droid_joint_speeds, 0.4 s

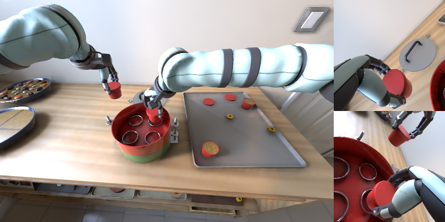R joints 120 41 -83 100 101 -66 64, 515 78 130, 0 0 -100, 70 72 0, 52, tips 13 6 104, 18 71 105, 3 72 105. L joints 109 79 -68 110 110 -99 92, 563 229 197, 0 0 -100, -100 -8 0, 53, tips 13 -7 104, 18 -72 105, 4 -72 105. Torso joints 149. Base. Head 4 29. Camera 218 8 413, 72 6 -69, 7 -100 -2

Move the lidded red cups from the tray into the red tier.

[-0.05, -0.02, -0.03, 0.03, -0.11, 0.04, 0.05, 0.53, 0.000, 0.000, 0.000, 0.000, 0.000, 0.000, 0.000, 0.000, 0.000, 0.00, 0.00, 0.00, 0.00, 0.00, 0.00, 0.00, 0.53, 0.000, 0.000, 0.000, 0.000, 0.000, 0.000, 0.000, 0.000, 0.000, 0.000, 0.000, 0.000, 0.000, 0.00, 0.00]
